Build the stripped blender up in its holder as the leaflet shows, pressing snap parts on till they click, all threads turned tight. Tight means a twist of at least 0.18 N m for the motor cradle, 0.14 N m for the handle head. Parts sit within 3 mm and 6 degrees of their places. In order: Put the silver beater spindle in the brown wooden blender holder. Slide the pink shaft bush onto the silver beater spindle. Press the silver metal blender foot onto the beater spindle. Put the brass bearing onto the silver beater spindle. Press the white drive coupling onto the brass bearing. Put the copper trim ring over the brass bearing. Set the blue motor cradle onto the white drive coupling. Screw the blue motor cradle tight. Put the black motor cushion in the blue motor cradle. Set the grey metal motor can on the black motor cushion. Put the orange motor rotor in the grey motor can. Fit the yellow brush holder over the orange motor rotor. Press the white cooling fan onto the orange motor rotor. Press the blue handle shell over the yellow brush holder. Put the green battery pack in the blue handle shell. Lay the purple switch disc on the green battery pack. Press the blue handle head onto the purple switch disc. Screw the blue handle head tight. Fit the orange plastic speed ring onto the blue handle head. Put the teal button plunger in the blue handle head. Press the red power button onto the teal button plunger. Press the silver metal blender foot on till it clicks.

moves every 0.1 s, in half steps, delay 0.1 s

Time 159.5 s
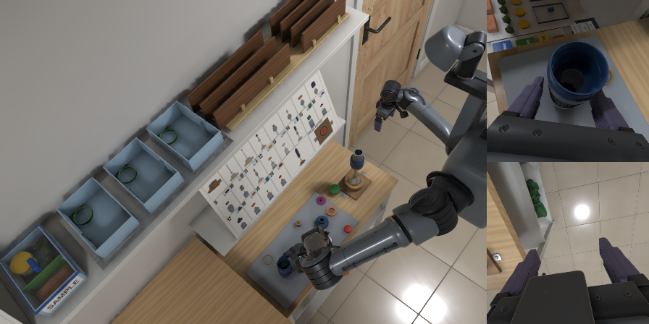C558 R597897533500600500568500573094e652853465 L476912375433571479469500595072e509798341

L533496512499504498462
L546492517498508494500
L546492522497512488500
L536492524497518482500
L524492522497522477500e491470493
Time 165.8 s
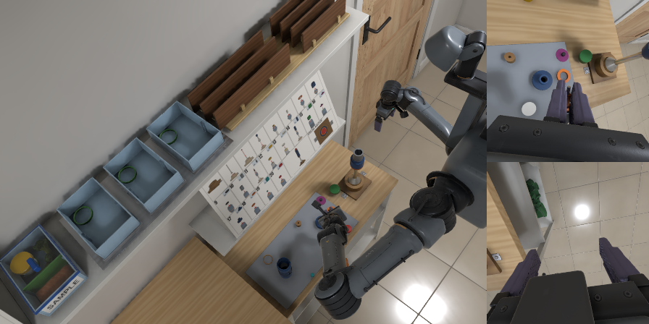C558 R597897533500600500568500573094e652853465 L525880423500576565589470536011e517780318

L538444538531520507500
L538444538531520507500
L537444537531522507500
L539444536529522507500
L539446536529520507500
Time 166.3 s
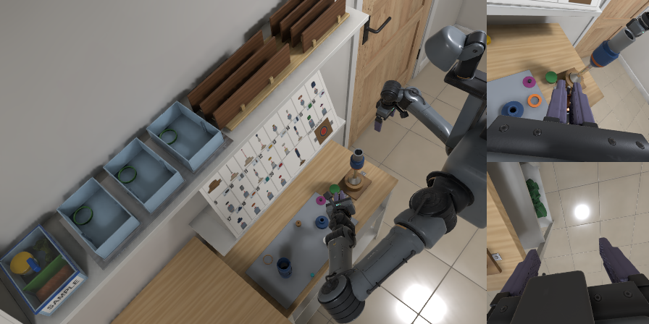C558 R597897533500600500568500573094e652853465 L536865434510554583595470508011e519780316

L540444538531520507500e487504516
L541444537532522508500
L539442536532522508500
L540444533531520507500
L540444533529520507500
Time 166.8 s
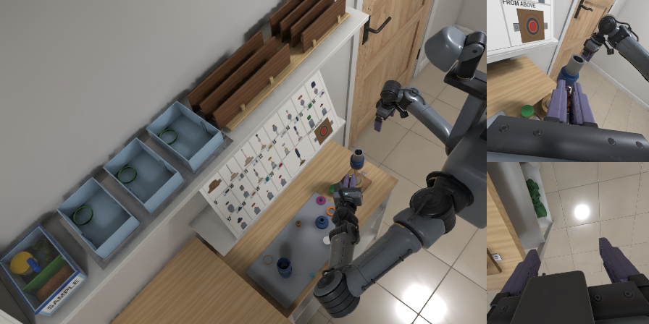C558 R597897533500600500568500573094e651854465 L547849443525530592596479481011e516782320

L540446533529522507500
L539444531531522507500
L537446530529520507500
L532456525524516505500
L523468519517512504500
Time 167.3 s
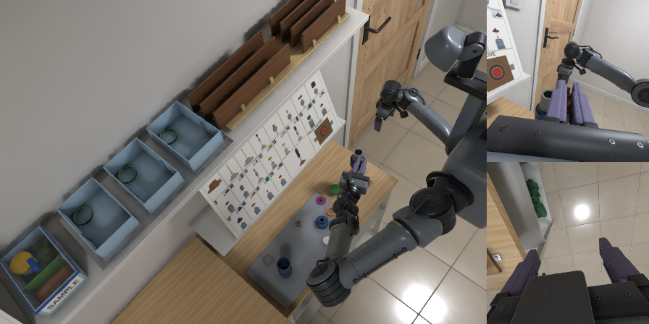C558 R597897533500600500568500573094e652854465 L557834452542507591591495459011e511786328

L510484509510506502500
hold
hold
L500500500
L501500502
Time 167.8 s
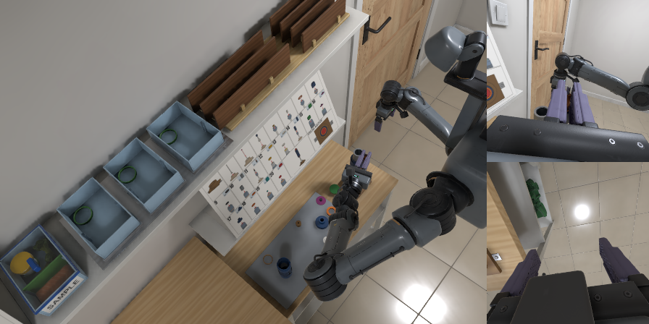C558 R597897533500600500568500573094e651854465 L560830455546500589589500454011e510787332

L499500513
L496502528
L493502544
L492502558498500501500e481510558
L491504562
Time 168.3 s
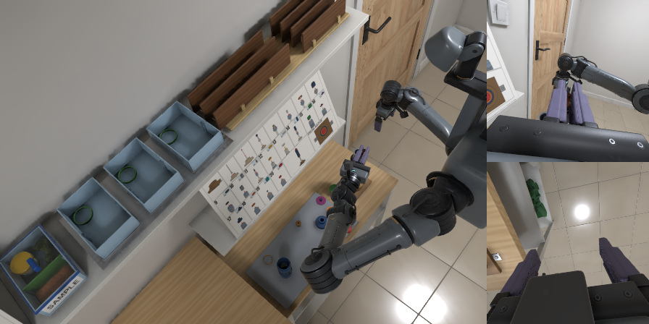C558 R597897533500600500568500573094e651854465 L559831462547500588588500453011e508789337

L492508558
L494518537
L498526516
L499528503
L500528500
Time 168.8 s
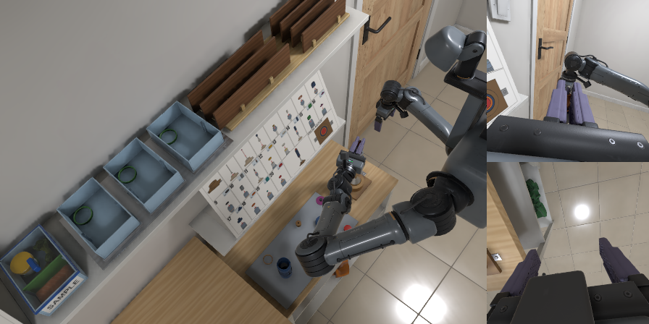C558 R597897533500600500568500573094e652853465 L558835473547501588588500453011e505793349

L500540500
L500554500
L500554500
L500544500
L500528500
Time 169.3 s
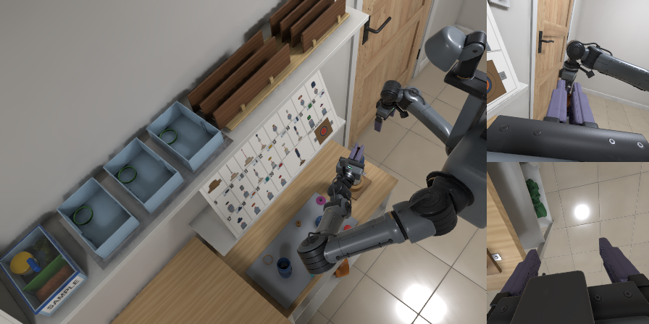C558 R597897533500600500568500573094e652853465 L558847473547501589589500453011e506799353

L500514500
hold
hold
L500500500
hold
L500500500500500500515
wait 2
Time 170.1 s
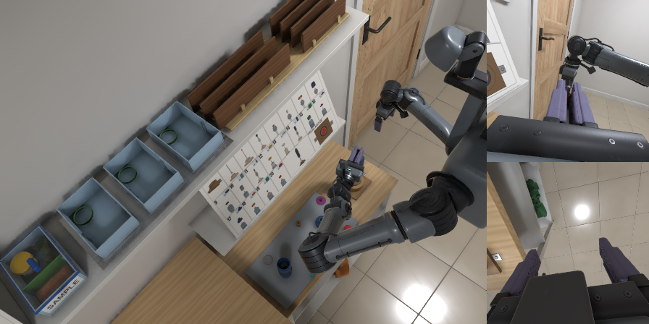C558 R597897533500600500568500573094e652853465 L558850473547501589589500453011e507801354

hold
hold
hold
L499500498
L493498488e498490494
L485498476500500500534
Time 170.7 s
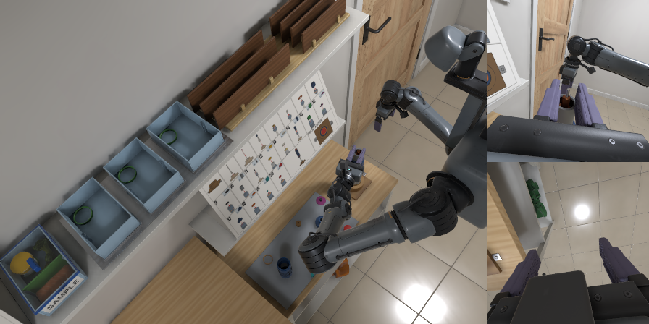C558 R597897533500600500568500573094e652853465 L558850472547501589589500453026e507801354

L473500461497498499500
L462508455496494500500
L443534467494482500500
L427558485489472500500
L422568494487468499500
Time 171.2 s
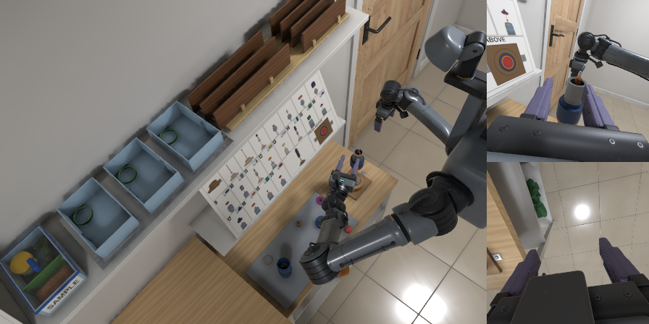C558 R597897533500600500568500573094e652853465 L546855463538505593593498462053e508798345

L420570496487468499500
L420572496487468499500
L420570496487468499500e506522510
L420570495485466500500e506524515
L422570494485466500500
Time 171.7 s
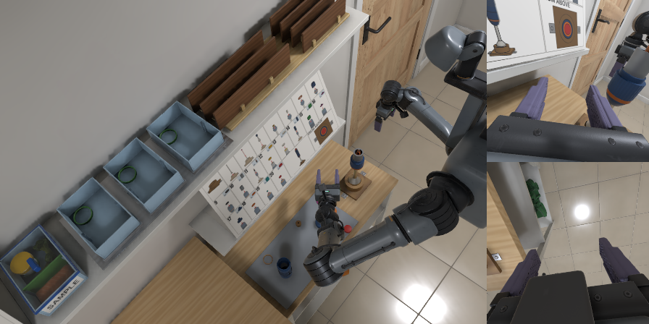C558 R597897533500600500568500573094e652853465 L524874462509517598600494492060e510804345

L422572494485466500500
L422572494485466500500
L422570494487468499500
L421572492487468499500
L420570490485466500500
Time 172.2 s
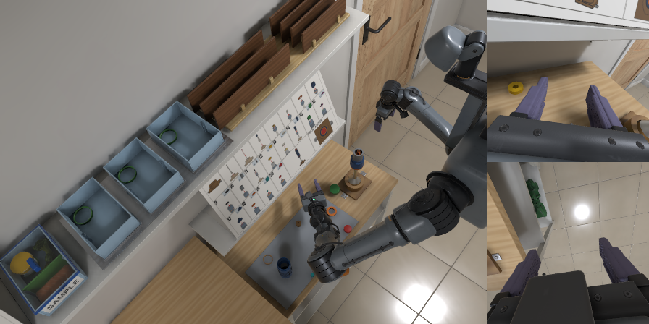C558 R597897533500600500568500573094e652853465 L500896460477531592596495526060e514814351

L423570491485466500500
L423572491485466500500
L426568494485468500500
L445552508489480500500
L465538519496490500500
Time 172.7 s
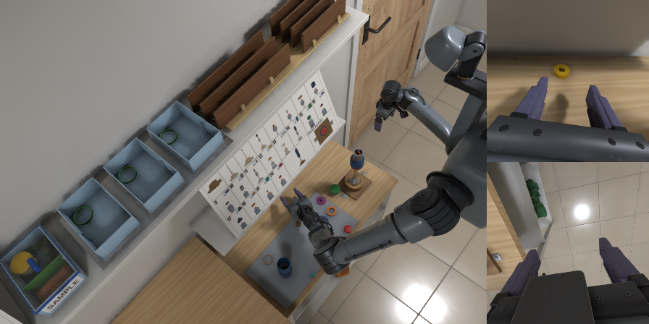C558 R597897533500600500568500573094e652853465 L482913458454541578586499551060e518822358

L479524522
L488514518
L494506511
hold
L500500500
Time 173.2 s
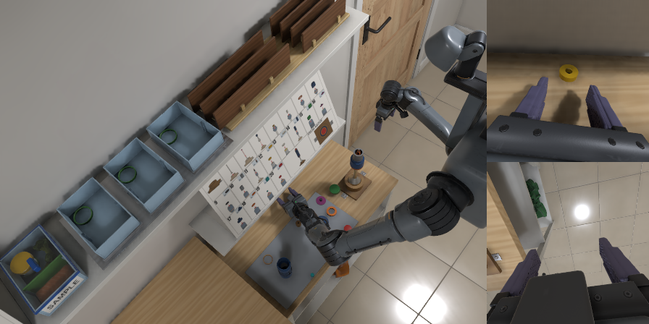C558 R597897533500600500568500573094e652853465 L477918463452542577585500553060e522827366

hold
L499500503
L490502513
L483506527
L475510543
L471512551
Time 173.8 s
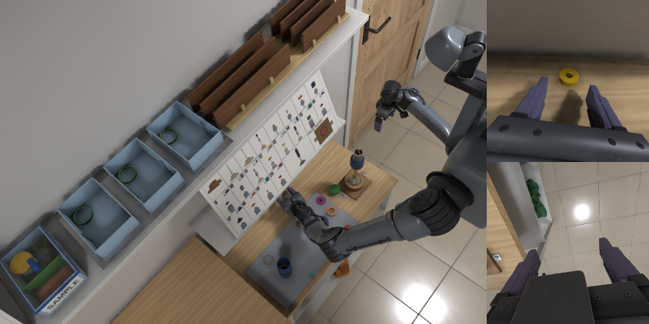C558 R597897533500600500568500573094e652853465 L475919467452542577585500553060e523828370

L475510543498498501500
L482506529
L487506516
L491504510500500500500
L497502508
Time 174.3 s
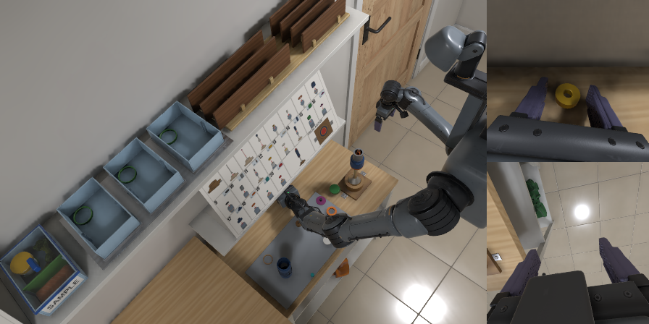C558 R597897533500600500568500573094e652853465 L469921476451542576584500554060e528832383

hold
hold
L499500498500500500460
L500500500500500500460
L500500500500500500460
hold
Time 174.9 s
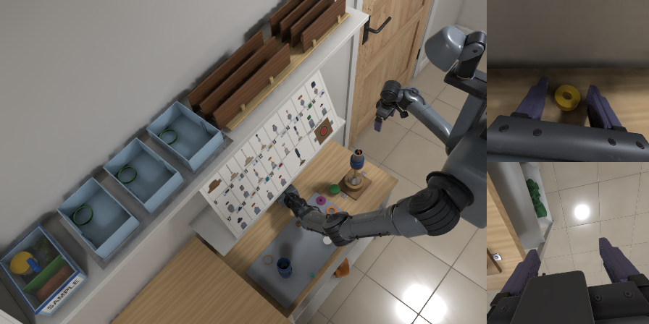C558 R597897533500600500568500573094e652853465 L469921476451542576584500554045e529832384

L500500500500500500460
L500500500500500500490
L500500500500500500490
L500500500500500500490
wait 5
L504492494
L509486485
L514488472e473480461
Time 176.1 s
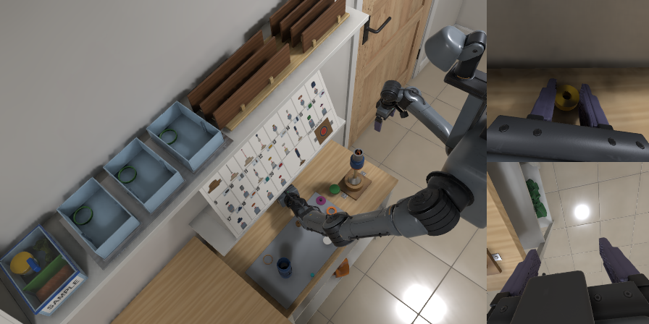C558 R597897533500600500568500573094e652853465 L469920476451542576584500554036e528832383

L520492466
L525494461
L527494461
L525490461
L521484463
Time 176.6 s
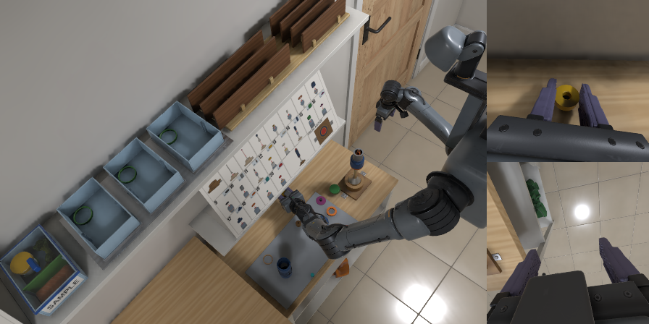C558 R597897533500600500568500573094e651853465 L475918467451543576584500554036e522828371

L522480465500502500500
L528476469500504500500
L549462477500516500500
L570448486500528500500
L579442491500534500500
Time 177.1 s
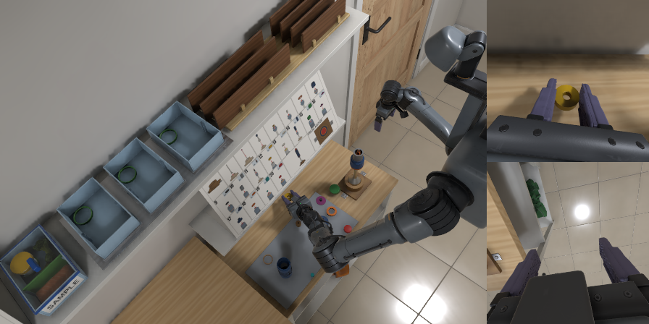C558 R597897533500600500568500573094e651853465 L486910457458543580588501547036e516818355

L583442496502538499500
L584442498502538499500
L581440496500538500500
L583440496500538500500e482448473
L583440496502538499500
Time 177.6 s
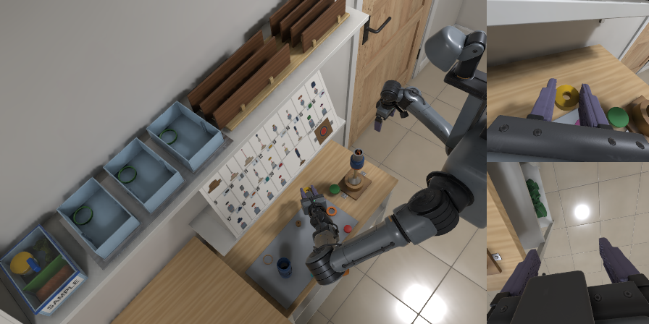C558 R597897533500600500568500573094e651853465 L506895456483543589598501518036e512807346

L581440496502538499500
L578438495499538498500
L572434500499538498500
L563428506500538500500
L556424509500538500500
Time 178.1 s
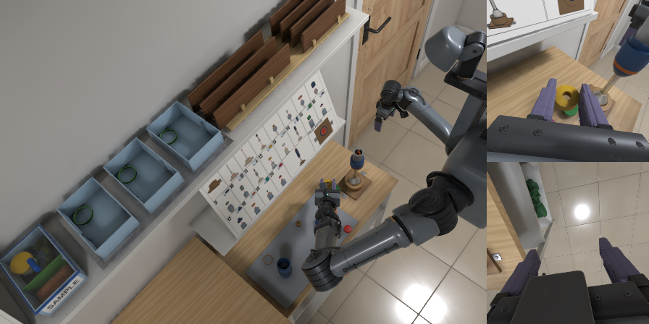C558 R597897533500600500568500573094e651853465 L528878455515542589599500484036e509795339

L551420513500538500500
L544416518500538500500e487456510
L541414520499538498500
L539414521499538498500
L538418519498536501500
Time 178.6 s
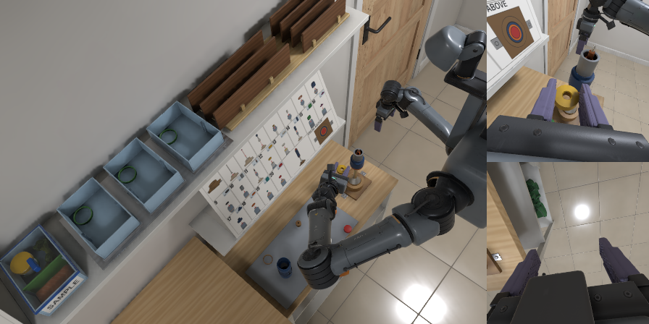C558 R597897533500600500568500573094e652853465 L542853459547542578586500448036e505782341

L530430515498530501500
L522450510500522500500
L510474504
hold
L500500500
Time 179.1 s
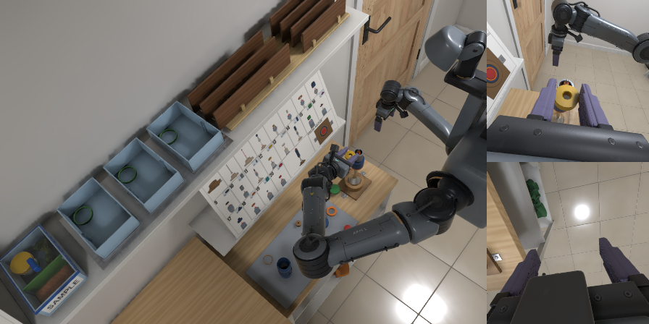C558 R597897533500600500568500573094e652853465 L549840462561543567574500432036e503777344

hold
hold
hold
L509500511
L520502522
L532504534e490504539
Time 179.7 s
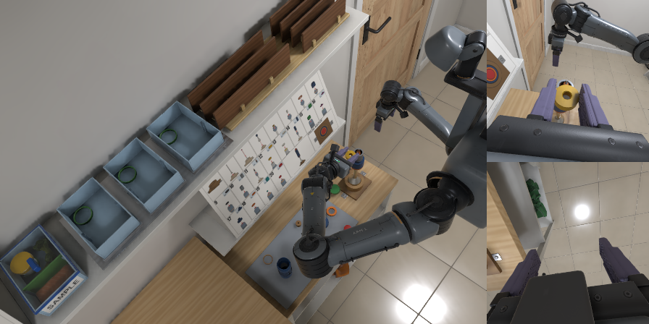C558 R597897533500600500568500573094e652853465 L549840462561543567574500432036e503778345

L537506541e489506552
L535512537
L527520528
L514524514
L504522505
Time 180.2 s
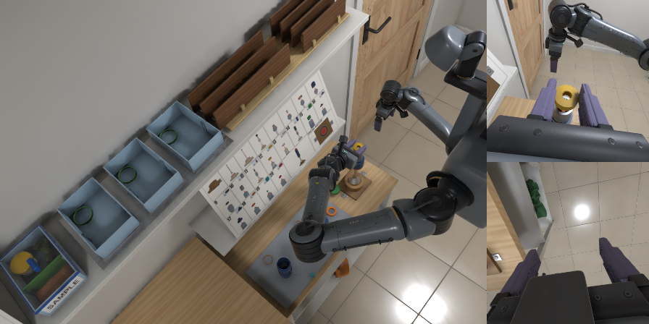C558 R597897533500600500568500573094e652853465 L558843472561543567574500432036e501780357

L500520500
L500520500
L500518500
L500518500
L500516500
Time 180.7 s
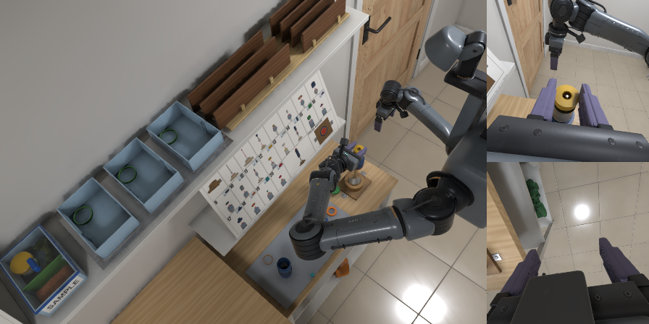C558 R597897533500600500568500573094e652853465 L558848473561542567574500432036e501783359

L500510500
L500504500
hold
hold
L500502500500500500516
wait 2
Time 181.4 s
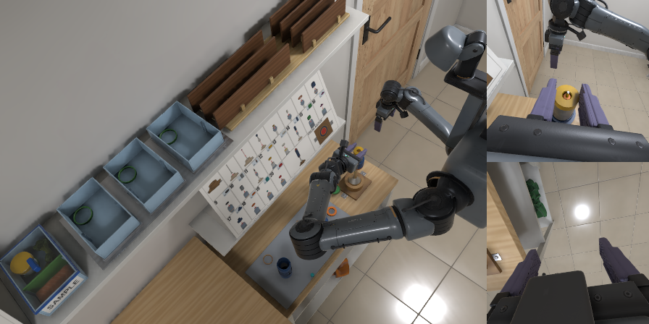C558 R597897533500600500568500573094e652853465 L558851472561542567574500432036e501784360

hold
hold
hold
L495498493
L487496484
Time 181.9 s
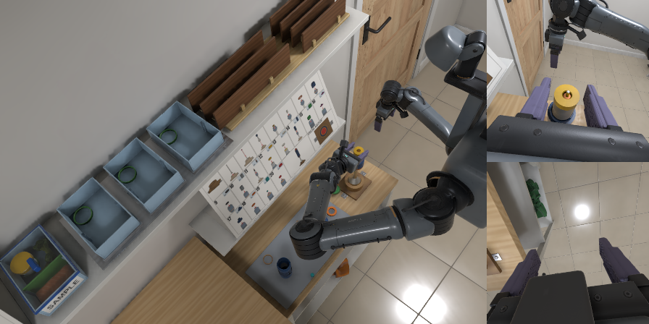C558 R597897533500600500568500573094e652853465 L558851472561542567574500432052e501785360

L475496471498500501506
L466500460496500502500
L459514450490498506500
L460538441481496512500
L465554437475494517500
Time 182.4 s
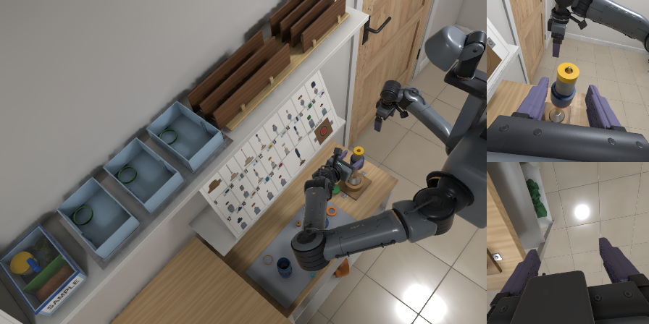C558 R597897533500600500568500573094e652853465 L550853462558548565575499433058e502781351

L467560438472494521500e502480484
L468560440472494521500
L466558440472492521500
L470558439472494521500
L470558439472494521500
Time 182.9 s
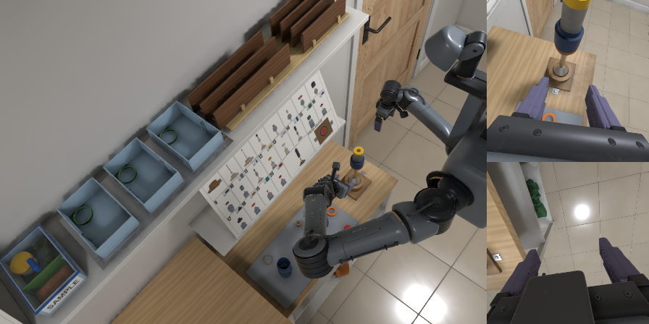C558 R597897533500600500568500573094e652853465 L541869445543573552579497439058e503777345

L467558438472492521500
L467556438471492519500
L467556438471494519500
L467556438472494521500e499514509
L467556438472494521500
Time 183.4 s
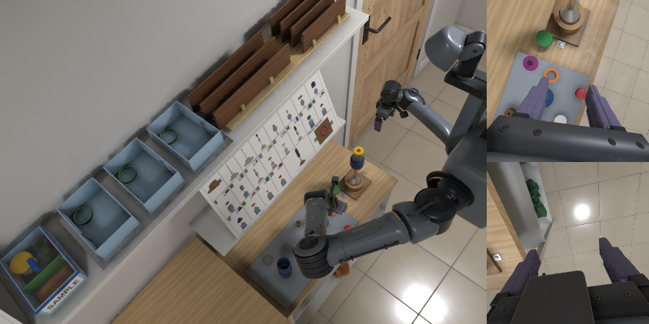C558 R597897533500600500568500573094e652853465 L532885427525591532583496445058e504778344

L467556436472494521500
L467554436470492521500
L467552438470492521500e496522521
L472546444475494519500e500526520
L480536456482496514500e500520515
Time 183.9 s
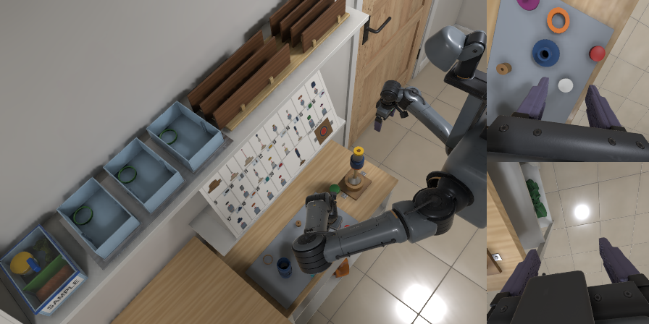C558 R597897533500600500568500573094e652853465 L523900410506600507587499451058e503783349

L487522473489498509500
hold
L499502498498498501500
L500500500
hold
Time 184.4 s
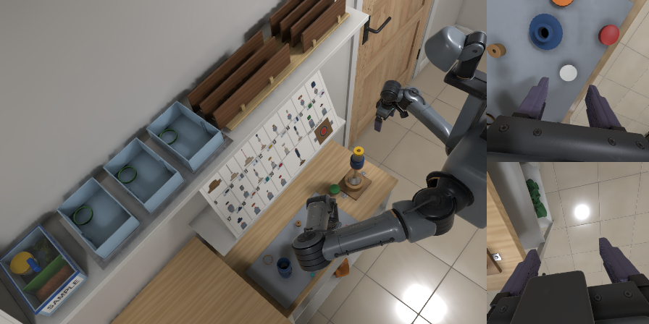C558 R597897533500600500568500573094e652853465 L521904405500600500589500453058e503785351

L500508500
L500524500
L503542501
L503560501
L501560502
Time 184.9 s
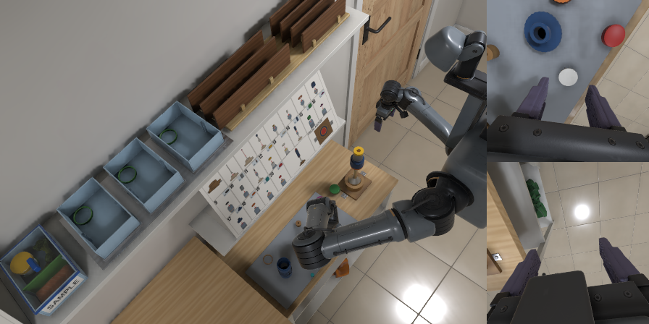C558 R597897533500600500568500573094e652853465 L521911405500600500589500453058e503788353

L500546500
L500530500
L499520498
L500512500
hold
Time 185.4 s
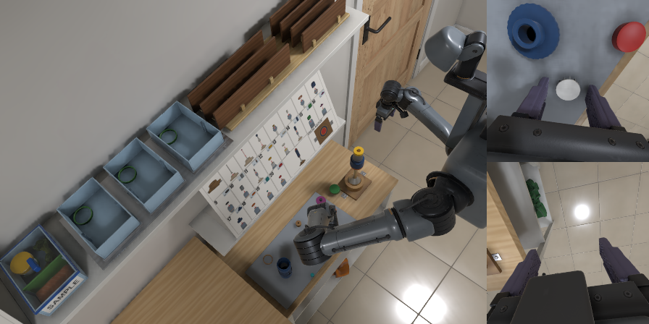C558 R597897533500600500568500573094e652853465 L521921405500600500589500454058e504795358

hold
L500500500499500498460
L500500500499500498460
L500500500500500500460
L500500500501500502460
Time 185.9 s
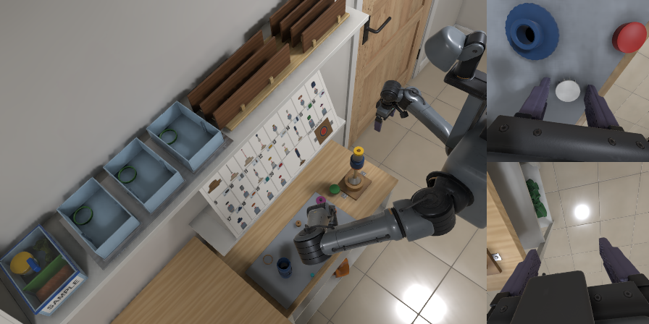C558 R597897533500600500568500573094e652853465 L521921405501600500589499453040e504795358

L500500500500500500460
hold
hold
hold
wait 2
L500488500
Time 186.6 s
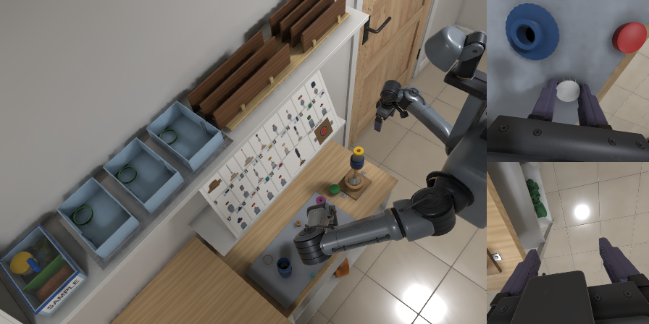C558 R597897533500600500568500573094e651853465 L521921405501600500589499453035e504795358

L501472502500502500500
L505452513500506500500
L512434528500510500500
L520424544498516501500
L527420554498520501500e487462540
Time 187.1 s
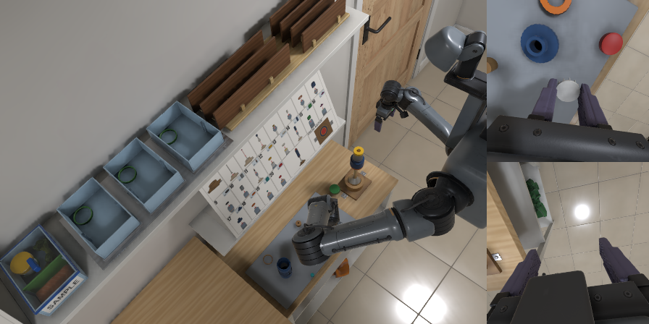C558 R597897533500600500568500573094e651853465 L523909410500600500586500448035e503790357

L529418559500522500500
L529418559499522498500
L528418557499522498500
L528418557500522500500
L528418557498522501500
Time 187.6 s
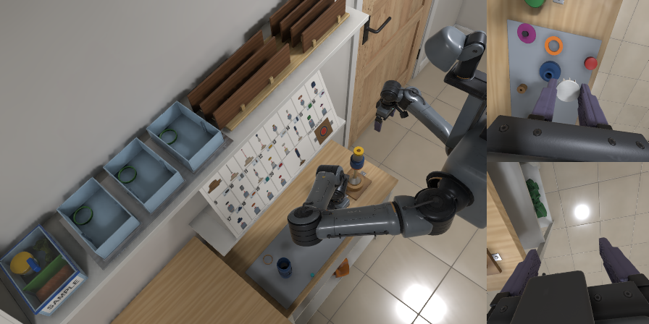C558 R597897533500600500568500573094e652854465 L531884427500600500572500430035e500778371

L529418559498522501500
L527418560500522500500
L528418557499522498500e509444559
L528418557499524498500e515424563
L529418559500524500500e522412562
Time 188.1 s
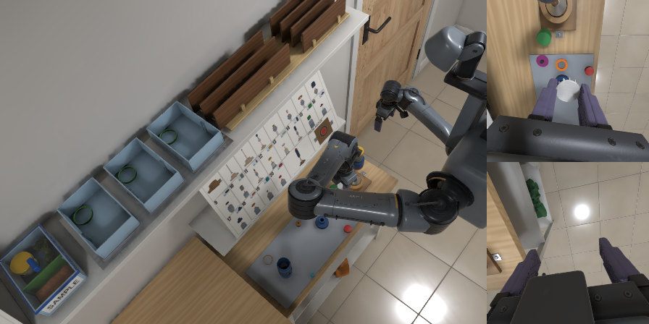C558 R597897533500600500568500573094e652854465 L538863442500600500557500418035e501768384

L530420561500522500500e530414561
L531426565500522500500e533432558
L535442574500524500500e535454563
L540458579499522498500e545452570
L534478570500518500500e544462564
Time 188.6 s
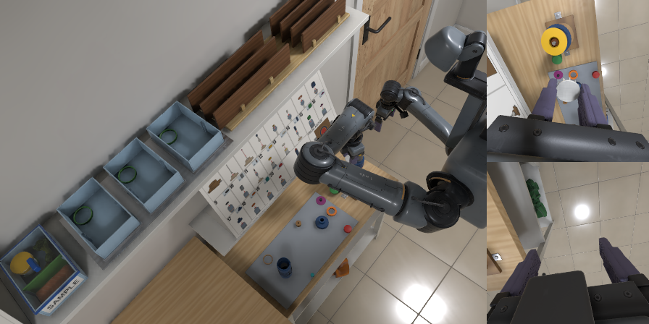C558 R597897533500600500568500573094e652853465 L547844460500600500537500407035e509748401

L523494551500514500500e530486546
L515500526
hold
hold
hold
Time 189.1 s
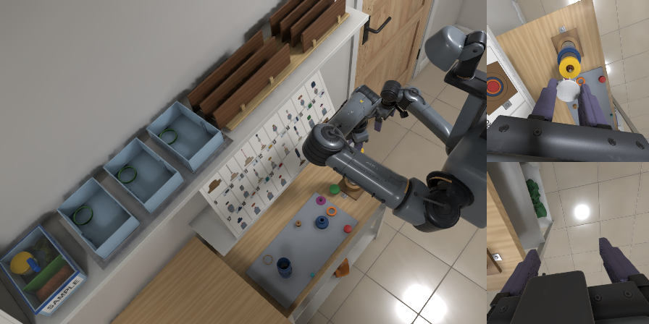C558 R597897533500600500568500573094e652853465 L552842469500600499529499404035e516743412

L512504504502500499500
L523508508
L524520505501500502500
L517528504
L507528501
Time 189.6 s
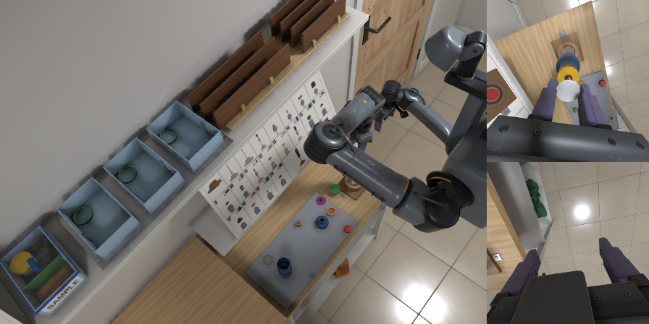C558 R597897533500600500568500573094e652853465 L556845470500600500529500404035e518745415

L503522501
L500514500
L500510500
hold
L500502500
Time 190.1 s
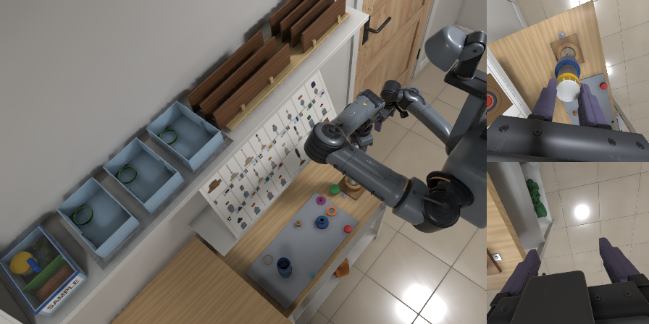C558 R597897533500600500568500573094e652853465 L557850471500600500529500404035e518748417

hold
hold
L499508498
L500514496
L500518496
L501524493
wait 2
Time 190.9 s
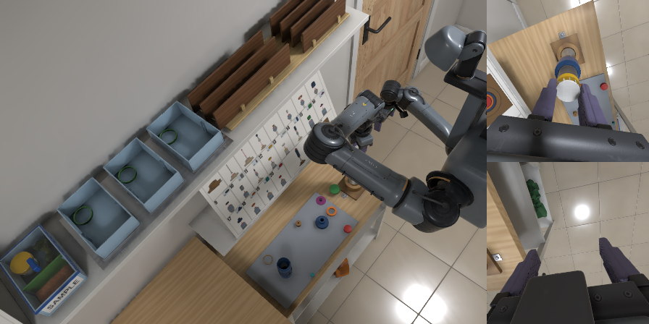C558 R597897533500600500568500573094e652853465 L557850471500600501529501404035e518749417

hold
L500514496
L501508497500500500516
L499506498
hold
hold
